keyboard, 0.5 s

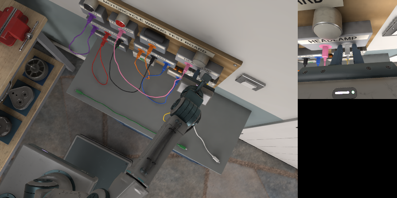R 186 980 238, 35 67 65, 88 0 -47, 23. Base. Camera 1335, 0 99 16, 100 0 0

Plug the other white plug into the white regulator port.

> a12 r9 s21 e1
